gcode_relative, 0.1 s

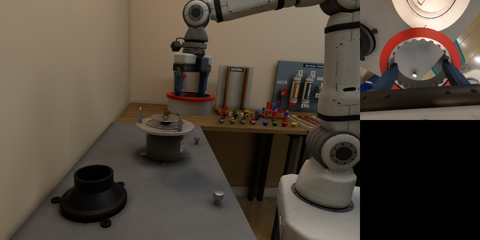R 469 92 1072, 0 0 -100, -45 -89 0, 87. Camera 268 748 1175, 32 -91 -25, -94 -34 6

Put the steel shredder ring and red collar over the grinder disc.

G91 G1 X19.4 Y-17.5 Z4.3 A0.0 B0.0 C0.0 S100.3
